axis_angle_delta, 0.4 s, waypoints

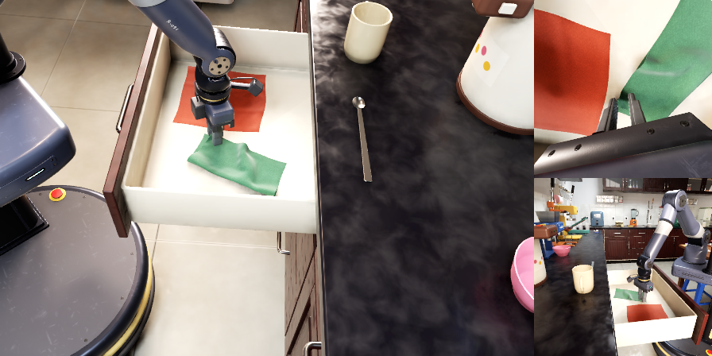R 226 442 682, 0 1 -100, 94 -33 0, 21. Camera 759 12 1448, -39 46 -80, 69 72 8

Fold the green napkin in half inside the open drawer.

position: 0.0 0.0 0.0; gripper: 1.2
